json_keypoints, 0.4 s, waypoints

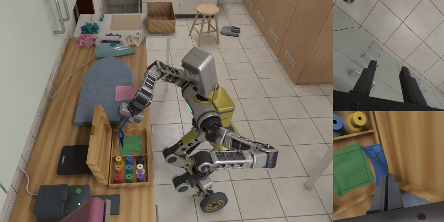R 499 102 154, 51 -11 -85, 84 -16 52, 2. L 247 468 64, 0 0 -100, -26 97 0, 40. Base. Camera 572 1003 1128, -22 -68 -70, -96 29 3
{"right": {"points": [437.6, 115.1, 255.9, 489.7, 103.9, 147.9, 508.0, 100.3, 159.3]}, "left": {"points": [247.2, 468.0, 184.4, 239.7, 496.8, 64.3, 255.3, 438.8, 64.4]}, "base": [0.0, 0.0, 0.000]}

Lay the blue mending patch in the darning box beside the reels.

{"right": {"points": [456.6, 111.0, 228.6, 509.3, 99.6, 120.9, 526.0, 96.3, 131.3]}, "left": {"points": [247.1, 467.7, 184.6, 239.6, 496.6, 64.6, 255.2, 438.6, 64.7]}}
